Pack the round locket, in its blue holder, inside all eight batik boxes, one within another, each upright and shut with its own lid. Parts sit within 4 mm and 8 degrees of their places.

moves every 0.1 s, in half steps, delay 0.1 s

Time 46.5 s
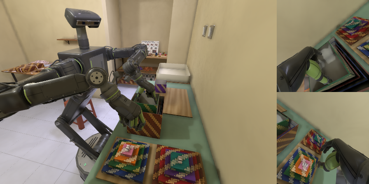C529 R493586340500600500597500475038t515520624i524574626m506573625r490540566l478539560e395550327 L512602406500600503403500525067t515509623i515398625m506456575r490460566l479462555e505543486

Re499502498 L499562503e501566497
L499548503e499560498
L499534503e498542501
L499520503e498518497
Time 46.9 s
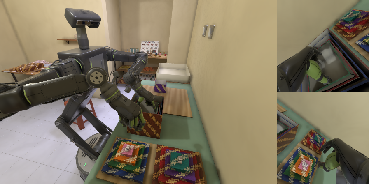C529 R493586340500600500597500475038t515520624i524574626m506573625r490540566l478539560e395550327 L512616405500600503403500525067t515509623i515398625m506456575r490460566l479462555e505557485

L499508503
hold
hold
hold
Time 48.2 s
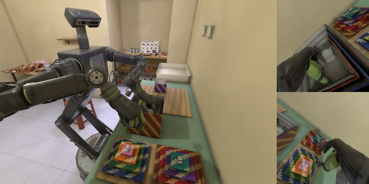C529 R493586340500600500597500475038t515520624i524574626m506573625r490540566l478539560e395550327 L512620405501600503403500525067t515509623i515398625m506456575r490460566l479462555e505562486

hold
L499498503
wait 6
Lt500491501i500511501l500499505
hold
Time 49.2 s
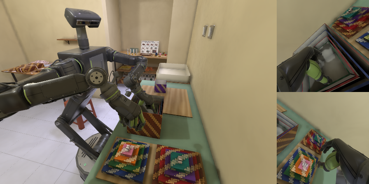C529 R493586340500600500597500475038t515520624i524574626m506573625r490540566l478539560e395550327 L512621406501600503403500525067t515509623i515398625m506456575r490460566l479462555e505564486

L499498503i500506500
Lt500495500i500502499
Lt500484501i500514501m500500498r500499498l500500499
Lt500498500i500502500m500500499r500499500l501500500
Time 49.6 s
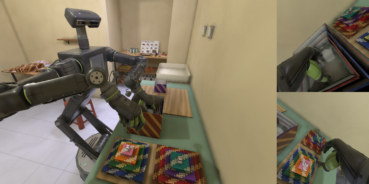C529 R493586340500600500597500475038t515520624i524574626m506573625r490540566l478539560e395550327 L512621406501600503403500525051t515499624i515408625m506456575r490460566l479461560e505564486

hold
Lm500500501r500500501l500500501
hold
hold
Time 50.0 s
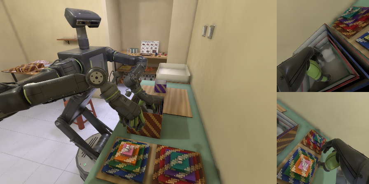C529 R493586340500600500597500475038t515520624i524574626m506573625r490540566l478539560e395550327 L512621406501600503403500525049t515497625i515410625m506456574r490459566l479461560e505564486

L498488501t500496496i499508490
L498472501t501489489i500512483
L499448503t500488483i501510484
L499428503t500490486i501509492
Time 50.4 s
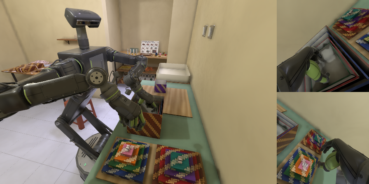C529 R493586340500600500597500475038t515520624i524574626m506573625r490540566l478539560e395550327 L512617405501600503403500525035t516489617i515421612m506456574r490460566l478461560e505562486

L498410504t500491492i500503498
Re498500501 L496400505t501494498i501506500e500444496
L497402511e500442500
L498412523t500498500
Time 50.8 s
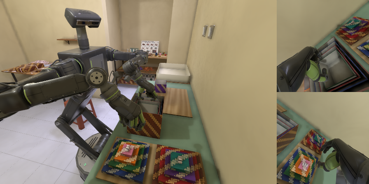C529 R493586340500600500597500475038t515520624i524574626m506573625r490540566l478539560e395550327 L512597406501600503403500525022t517479607i517428608m506456574r490460566l478461560e505553486

L497434544
L495460567t499501499i500502499r500500499l500500499e511466555
L495494583t500499500i500500499e512472572
L495520590i500499500l501500500e511494578
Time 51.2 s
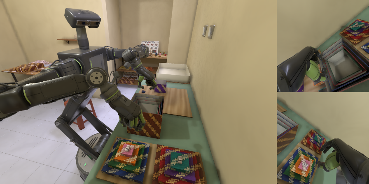C529 R493586340500600500597500475038t515520624i524574626m506573625r490540566l478539560e395550327 L512585417501600502403500525019t516478606i517431608m506456574r490460566l478461559e507544494

L495536593t501499500
L494542596498500501500r500500501
L494544596
L496546595
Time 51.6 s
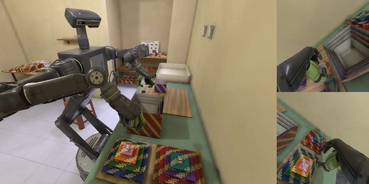C529 R493586340500600500597500475038t515520624i524574626m506573625r490540566l478539560e395550327 L511594437501600501403500525019t517476606i517429608m506456574r490460566l479461560e509546514

L495548593e485522592
L495550593
L495550593
L496550595
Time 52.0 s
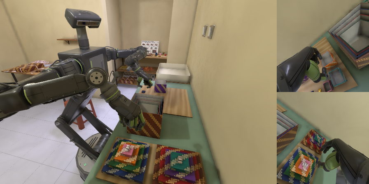C529 R493586340500600500597500475038t515520624i524574626m506573625r490540566l478539560e395551327 L510605457501600501403500525019t517476606i517429608m506456574r490460566l479461560e506553535

L496550595498500501500
L496550595
L496550595
L495550593
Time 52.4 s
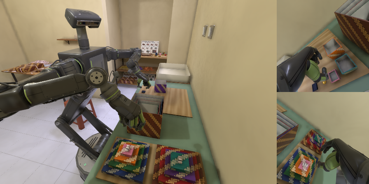C529 R493586340500600500597500475038t515520624i524574626m506573625r490540566l478539560e395550327 L510616478500600501403500525019t517476606i517429608m506456574r490460566l479461560e495559558

L494548591
L495550586
L497556566
L497560544
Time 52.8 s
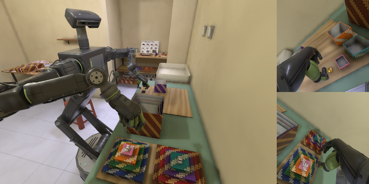C529 R493586340500600500597500475038t515520624i524574626m506573625r490540566l478539560e395550327 L509628497500600501403500525019t517476606i517429608m506456574r490460566l479461560e476561576

L498554523
L500542507
L499524498
L500510500
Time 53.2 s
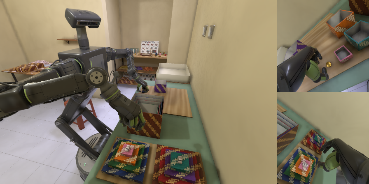C529 R493586340500600500597500475038t515520624i524574626m506573625r490540566l478539560e395550327 L509639501500600501403499525019t517476606i517429608m506456574r490460566l479461560e472564579

L498502501
hold
L498498501499500498500
hold
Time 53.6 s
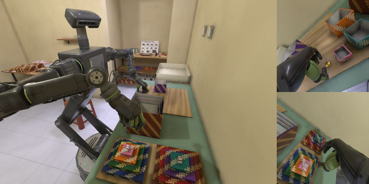C529 R493586340500600500597500475038t515520624i524574626m506573625r490540566l478539560e396550327 L509639501500600501403500525019t517476606i517429608m506456574r490460566l479461560e472564578

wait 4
L499498498
hold
hold
L498498501
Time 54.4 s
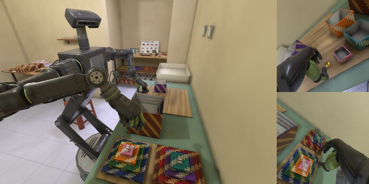C529 R493586340500600500597500475038t515520624i524574626m506573625r490540566l478539560e395550327 L509639501500600500403500525019t517476606i517429608m506456574r490460566l479461560e472564578

hold
L498500501
L498504497
L497508495
L495508496e508500495
L495508496
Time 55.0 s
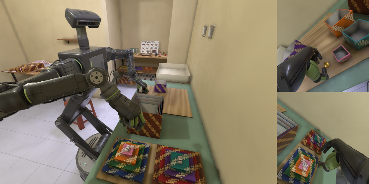C529 R493586340500600500597500475038t515520624i524574626m506573625r490540566l478539560e395550327 L508641500500600500403500525019t517476606i517429608m506456574r490460566l479461560e473565578

L497506495
L498508497
L497508499
L498508501
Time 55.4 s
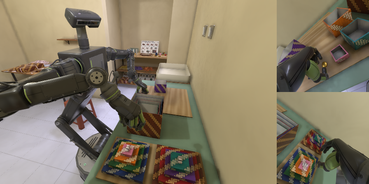C529 R493586340500600500597500475038t515520624i524574626m506573625r490540566l478539560e395550327 L508643499500600500403500525019t517476606i517429608m506456574r490460566l479461560e475566576

L498508501
L498508501
L498508501
L498508501
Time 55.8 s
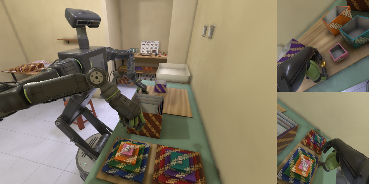C529 R493586340500600500597500475038t515520624i524574626m506573625r490540566l478539560e395550327 L508645499500600500403500525019t517476606i517429608m506456574r490460566l479461560e475567576

L500508500
L498498501
hold
hold
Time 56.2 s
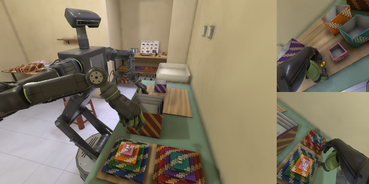C529 R493586340500600500597500475038t515520624i524574626m506573625r490540566l478539560e395550327 L508645499500600500403500525019t517476606i517430608m506456574r490460566l479461560e475567576

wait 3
L500496500t500498500i500502500
Lt500495500i500505500
hold
Li500505500
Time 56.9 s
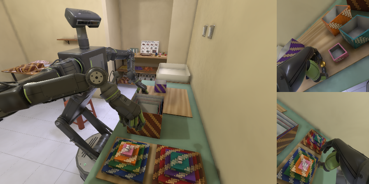C529 R493586340500600500597500475038t515520624i524574626m506573625r490540566l478539560e395550327 L508645499500600500403500525014t517473606i517433608m506456574r490460566l479461560e475567576

Li501505500
Lt501499500i501505500
L499498503t500498500i500503500
Lt500500499i500501499m500500499r500500499
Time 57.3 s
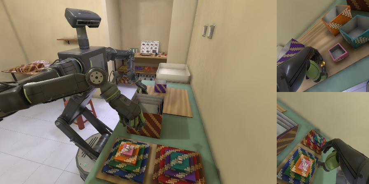C529 R493586340500600500597500475038t515520624i524574626m506573625r490540566l478539560e395550327 L508645499500600500403500525009t517472607i518438608m507456574r490460566l479461560e475567576

L498498501t500498499i500502498m500500497r500500497l500500498
L498498501l500500497
Lt500496499i500504499m500500497r500500497
Lt500497499i501504499m500500497r500500497l501500497
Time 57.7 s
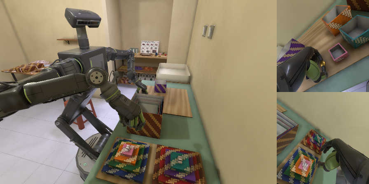C529 R493586340500600500597500475038t515520624i524574626m506573625r490540566l478539560e395550327 L508645499500600500403500525009t518471606i518438607m507456571r490460564l479461557e475567576

Li501505499m500500497r500500497
L498492501i501505498m500500497r500500497l500499498
L498484501m500500497r500500497l500499498
L499476503m500500497r500499498
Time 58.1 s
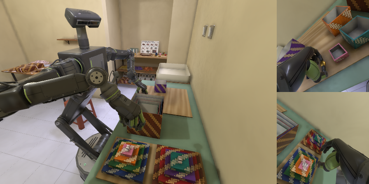C529 R493586340500600500597500475038t515520624i524574626m506573625r490540566l478539560e395550327 L508644499500600500403500525008t518470607i518438608m507456568r490460560l479460554e475567576

L499466506l500499499
L504454518t500499499i501503499m499500500r499499500
L508450535m500500501l500500501
L512464554m500500502r500500501
